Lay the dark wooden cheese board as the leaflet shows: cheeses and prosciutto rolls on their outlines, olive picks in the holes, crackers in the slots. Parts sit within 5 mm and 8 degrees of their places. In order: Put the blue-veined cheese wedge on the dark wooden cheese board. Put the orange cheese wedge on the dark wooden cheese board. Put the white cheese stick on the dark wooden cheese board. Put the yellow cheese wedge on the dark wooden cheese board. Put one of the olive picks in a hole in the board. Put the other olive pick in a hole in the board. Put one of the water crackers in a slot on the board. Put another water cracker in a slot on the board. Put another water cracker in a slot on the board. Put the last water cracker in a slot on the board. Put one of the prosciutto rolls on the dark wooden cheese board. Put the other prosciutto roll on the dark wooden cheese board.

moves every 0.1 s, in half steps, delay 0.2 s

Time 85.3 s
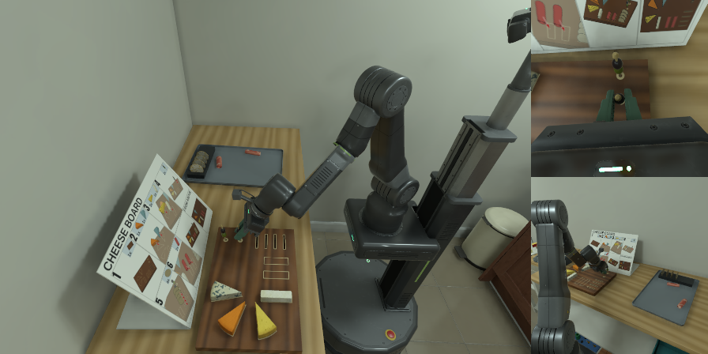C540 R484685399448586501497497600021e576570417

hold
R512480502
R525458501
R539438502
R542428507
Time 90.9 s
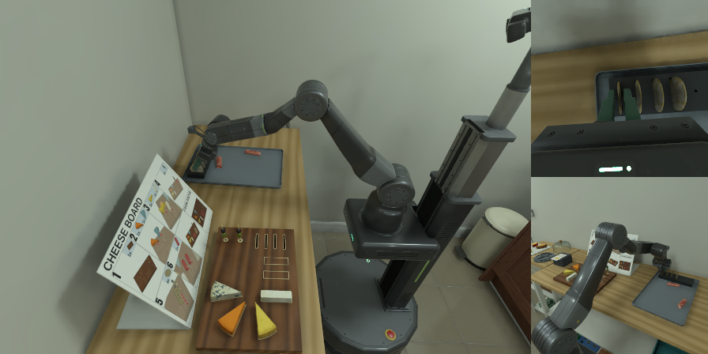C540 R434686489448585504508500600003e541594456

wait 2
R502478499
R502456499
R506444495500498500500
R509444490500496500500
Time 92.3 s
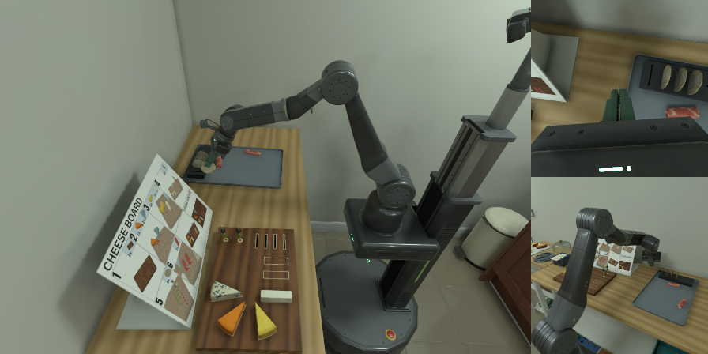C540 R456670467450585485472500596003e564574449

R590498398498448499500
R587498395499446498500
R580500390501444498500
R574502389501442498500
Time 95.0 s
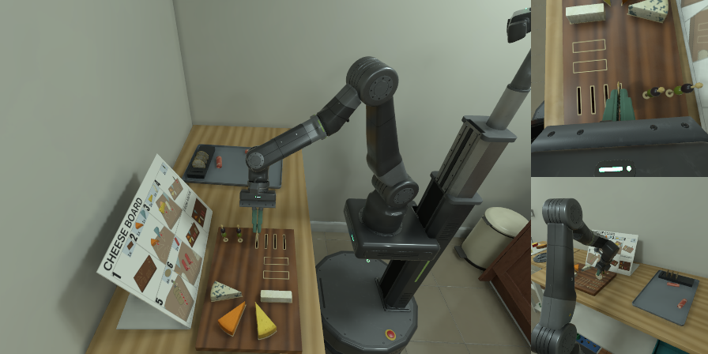C540 R501680398498586448400500503003e573569430

R502508501
R502506501
R502508501
R502510501
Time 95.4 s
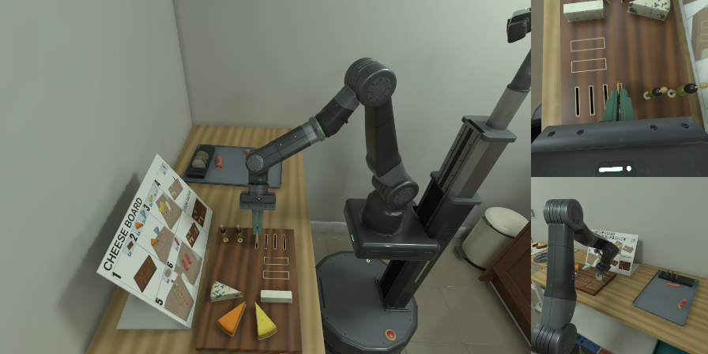C540 R501682398498586448400500503003e572569430

hold
hold
hold
R502506501
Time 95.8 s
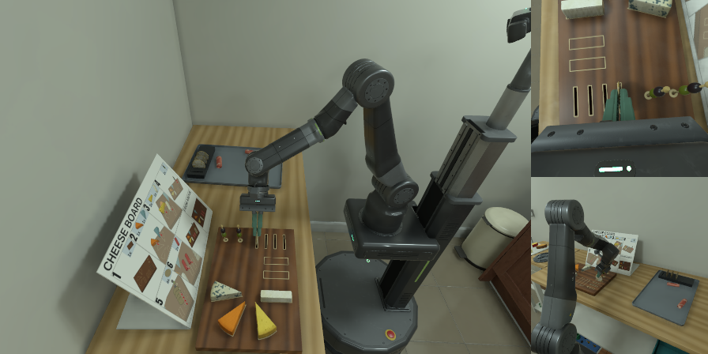C540 R501683398498586448400500503003e571570430

R502514501
R502512501
R502506501500500500514
R502502501
hold
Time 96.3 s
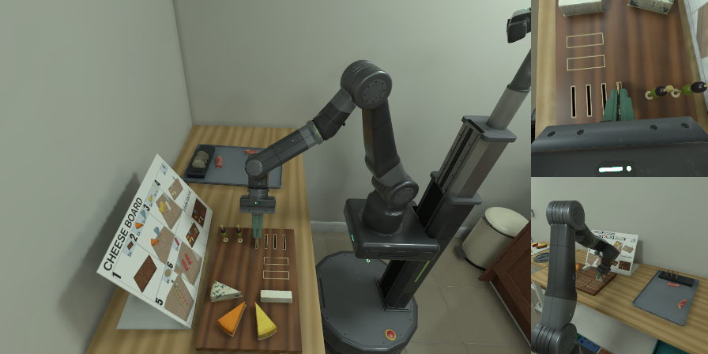C540 R500686398498586448400500503003e569571429

hold
hold
hold
hold
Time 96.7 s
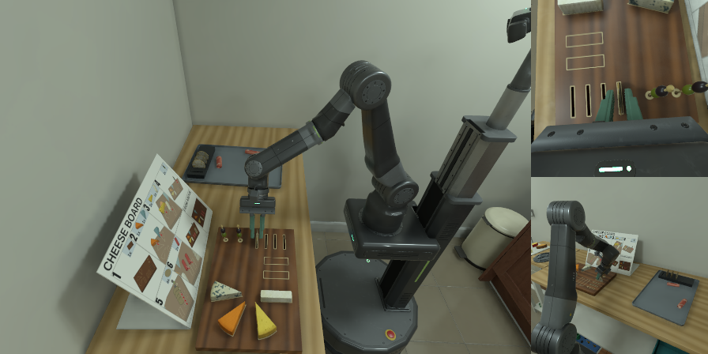C540 R500686398499586448400500503017e569571429

hold
R503480511
R501460525
R496446541500504500500
R489444555500512500500
R471452573500526500500
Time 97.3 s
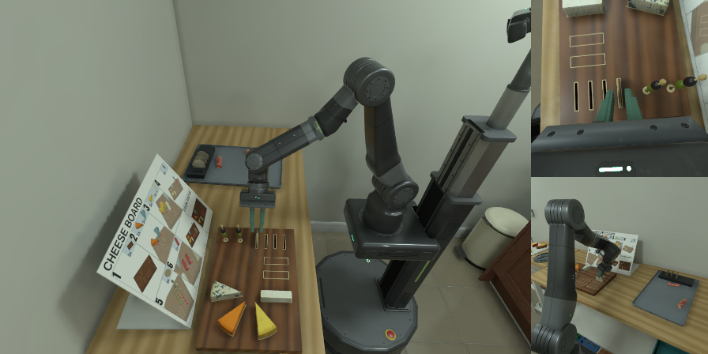C540 R500679403498586448400500505017e573568432

R454466588500540500500
R440478599500550500500
R434482605500554500500
R434484607500556500500
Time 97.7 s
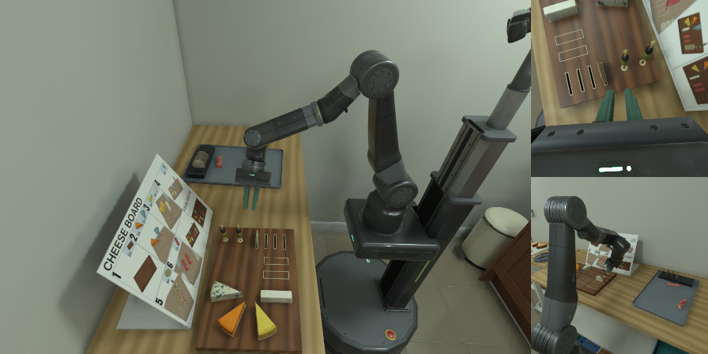C540 R490671421484586451405500532017e576567439

R435486610502558501500
R435486610502558501500
R435488610501556502500
R435490610501556502500
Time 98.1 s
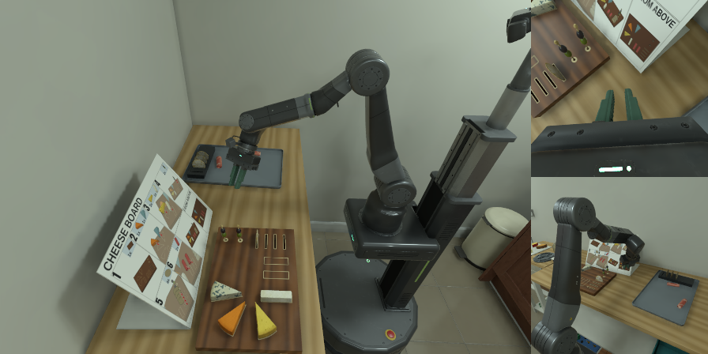C540 R478668442467586460424501565017e574568444

R435492610502558501500
R437494610502558501500
R437494610502558501500
R439494609502556501500
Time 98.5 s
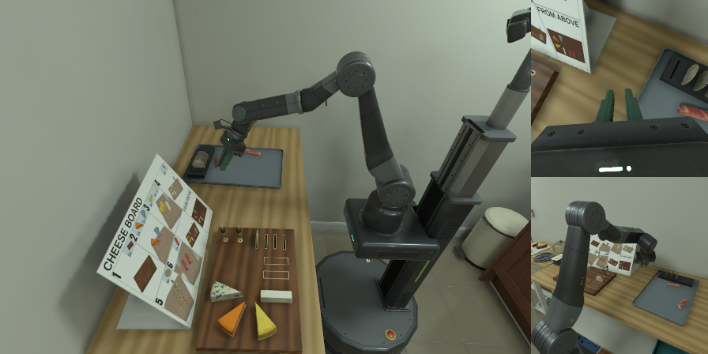C540 R461666470452586481463500593017e566572451

R442498601502552501500
R448508582501542502500
R455518559501532502500
R467526532500518500500
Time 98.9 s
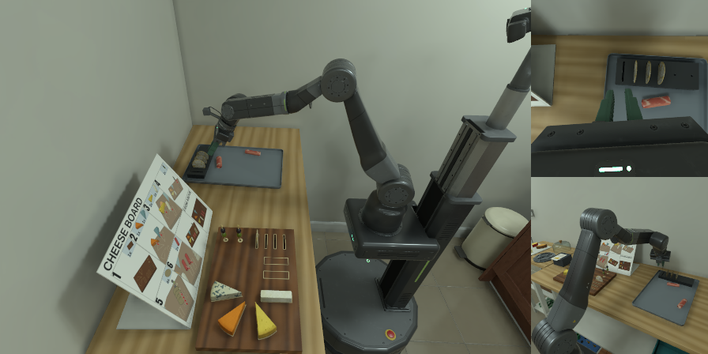C540 R449666492449586500500500600017e557580456

R476528511500506500500
R489516503
hold
R503498497
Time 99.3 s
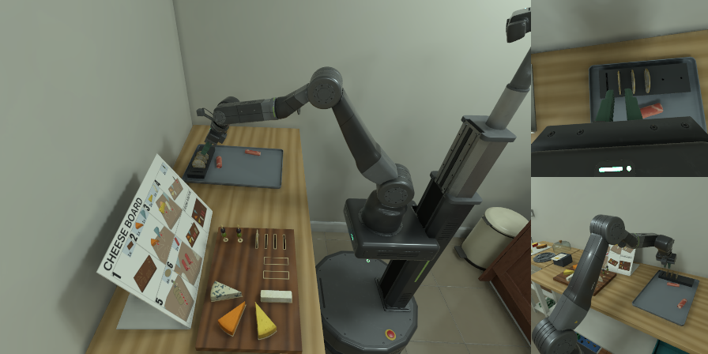C540 R443672497449586504508500600017e551585458

hold
hold
R501498498
hold
R501498496
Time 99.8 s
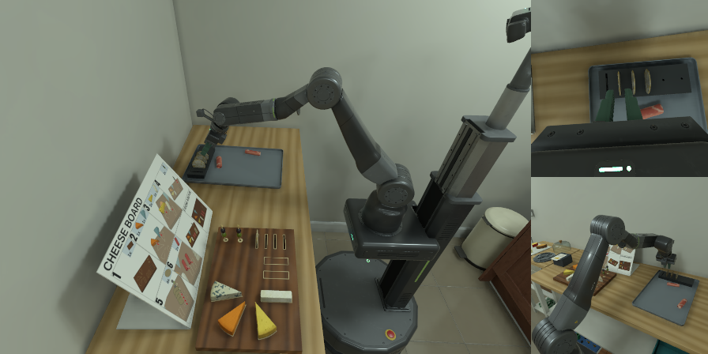C540 R443672497449586504508500600017e551585458

R501498496
hold
hold
R494512500
R484526499
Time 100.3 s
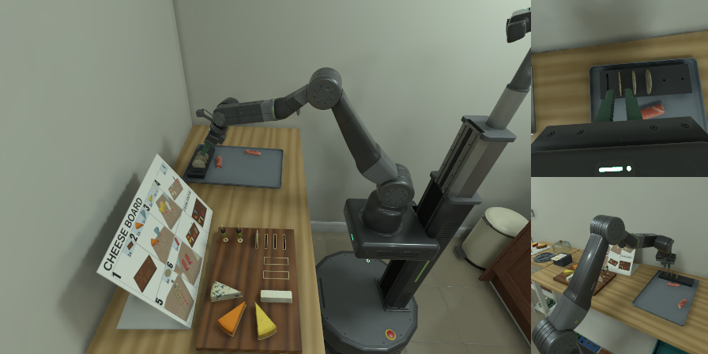C540 R443672496449586504508500600017e551585458

R479534500
R481532500
R483532501
R483532501
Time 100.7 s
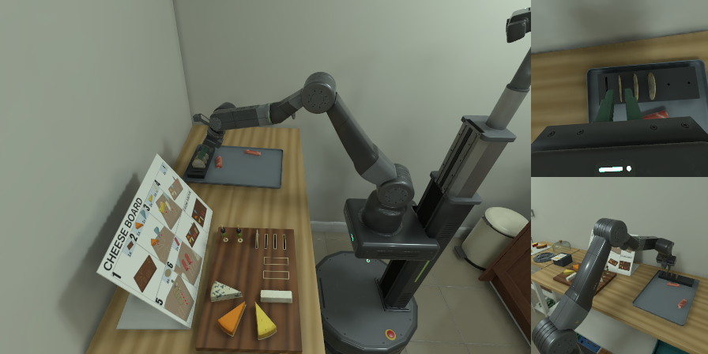C540 R438679497449586504508500600017e546590459

R485528502
R487522500
R494512498
hold
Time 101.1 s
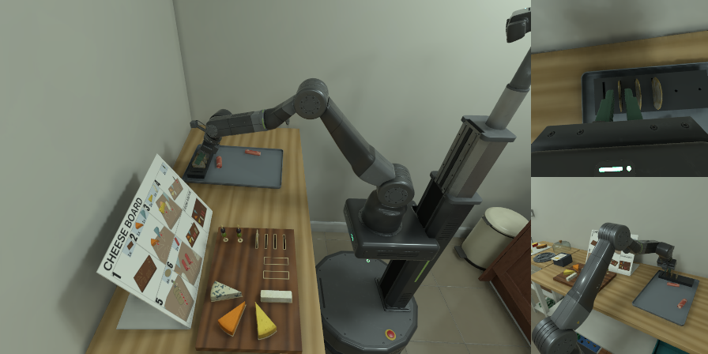C540 R435685497449586504508500600017e542594460

hold
R502498501502500501489
hold
hold
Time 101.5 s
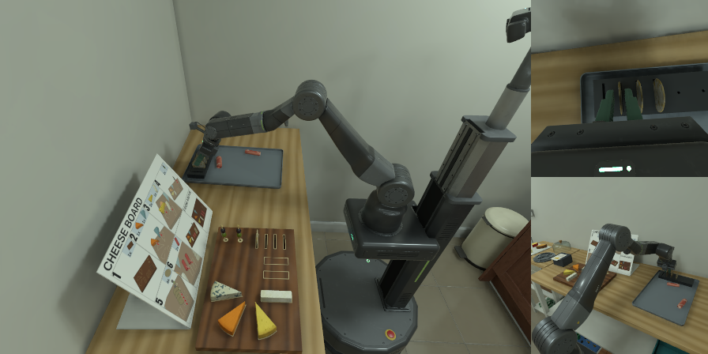C540 R434686497449586504508500600017e541595460

hold
hold
hold
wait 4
R502476499
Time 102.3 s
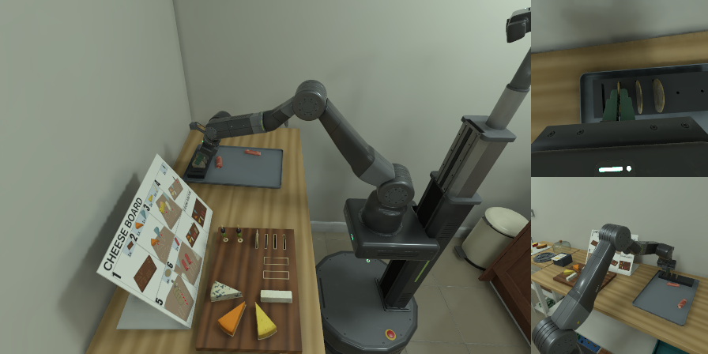C540 R434686497449586505508499600003e541595460

R502454499
R502442499
R501442496
R508444488500496500500
R518448476500490500500
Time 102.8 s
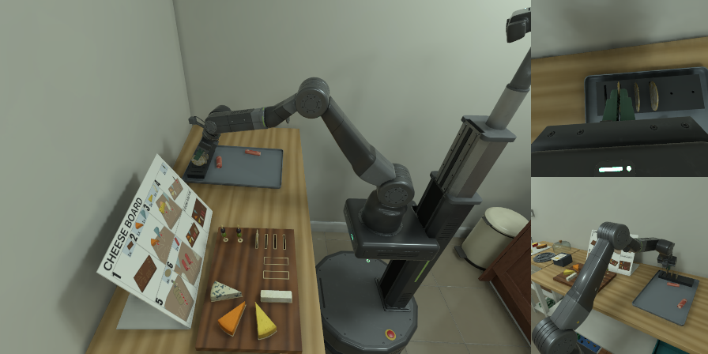C540 R434676497449586505508499600003e544592459

R536460457500480500500
R551474434500470500500
R566484414500460500500
R578490401500454500500
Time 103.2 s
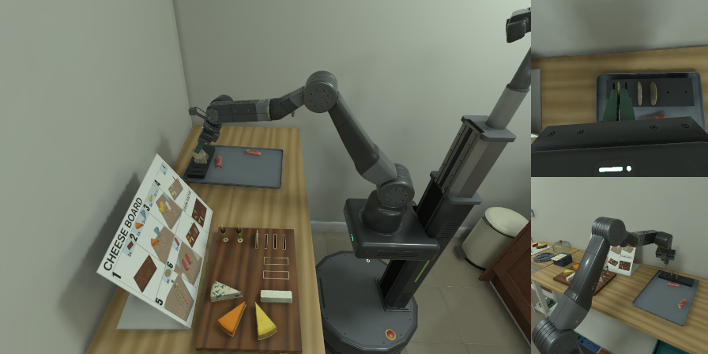C540 R438668492449586500500499600003e549586457

R584492396500452500500
R584494396499452498500
R584496396499452498500
R584498396500452500500
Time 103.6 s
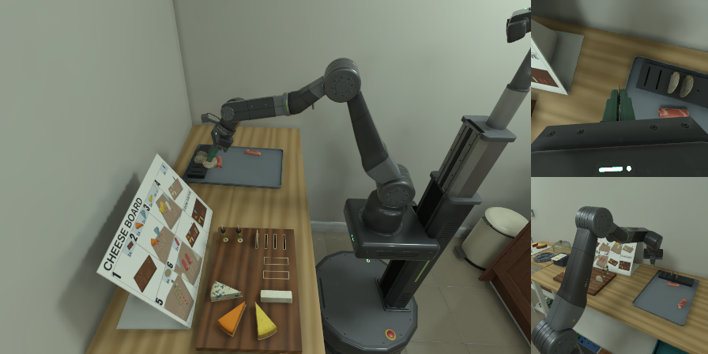C540 R456665469451586482463499593003e565573450

R585498394500452500500
R586500397499452498500
R586502397499452498500
R586504397498450499500
